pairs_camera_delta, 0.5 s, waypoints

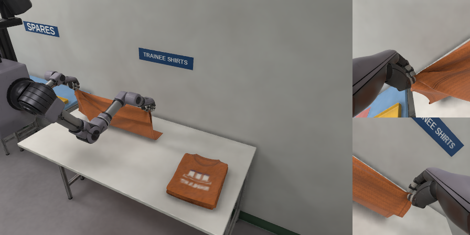R -186 -46 1621, 11 68 72, 44 -69 58, 0, tips 14 45 121, 22 60 126, 5 60 125, -11 53 122, -30 54 109. L -739 -208 1857, 11 67 73, -44 69 -57, 0, tips 16 -44 122, 21 -58 125, 5 -59 125, -11 -54 121, -30 -55 109. Base. Camera 1900, 2 -85 -53

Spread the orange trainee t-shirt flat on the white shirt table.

R: position x=-9 y=+25 z=-6 rotation rx=+0.7 ry=+0.9 rz=-0.5 thumb thumb_x=+4 thumb_y=+20 thumb_z=-10 index index_x=-1 index_y=-18 index_z=-7 middle middle_x=+0 middle_y=-8 middle_z=-4 ring ring_x=+0 ring_y=+1 ring_z=+0 little little_x=+0 little_y=+0 little_z=+0 | L: position x=-10 y=+24 z=-5 rotation rx=+0.3 ry=+0.4 rz=-0.6 thumb thumb_x=+3 thumb_y=-22 thumb_z=-11 index index_x=-1 index_y=+15 index_z=-6 middle middle_x=+0 middle_y=+7 middle_z=-3 ring ring_x=+0 ring_y=+0 ring_z=+0 little little_x=+0 little_y=+0 little_z=+0
